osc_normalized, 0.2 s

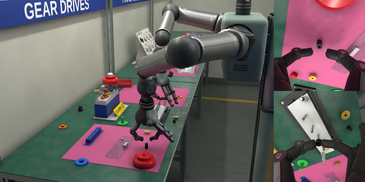R 414 -1 93, -1 -1 -100, -91 41 1, 8, tips 0 -15 128, 23 82 143, 0 11 130, -23 88 141. L 399 343 36, 0 0 -100, 95 31 0, 23, tips 0 21 129, 23 -103 129, 0 -19 130, -23 -102 129. Base. Camera 114 1469 642, 26 -91 -32, -96 -27 -1

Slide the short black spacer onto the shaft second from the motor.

[0.052, 0.089, -0.079, 0.010, -0.005, 0.134, 1.00, 0.000, 0.000, 0.000, 0.000, 0.000, 0.000, 0.000, 0.000, 0.000, 0.000, 0.000, 0.000, 0.000, 0.000, 0.000, 0.000, 0.000, 0.000, 0.64, 0.000, 0.000, 0.000, 0.000, 0.000, 0.000, 0.000, 0.000, 0.000, 0.000, 0.000, 0.000, 0.000, 0.000, 0.000]
